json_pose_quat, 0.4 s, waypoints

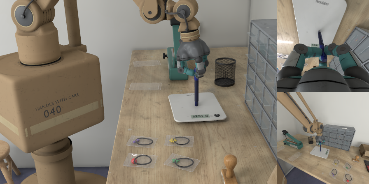R 543 293 136, 15 9 -99, 85 49 17, 8, tips 0 -13 106, 13 8 110, -12 7 110. Camera 1262 -609 560, -69 61 -39, 68 73 -5
{"arm": {"position": [0.543, 0.293, 0.136], "rotation": [0.040, 0.497, 0.863, 0.077], "gripper": 0.008, "thumb": [0.000, -0.013, 0.106], "index": [0.013, 0.008, 0.110], "middle": [-0.012, 0.007, 0.110]}}

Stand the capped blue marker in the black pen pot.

{"arm": {"position": [0.544, 0.294, 0.161], "rotation": [0.039, 0.497, 0.864, 0.073], "gripper": 0.000, "thumb": [0.000, -0.003, 0.096], "index": [-0.005, -0.002, 0.089], "middle": [0.005, -0.003, 0.088]}}
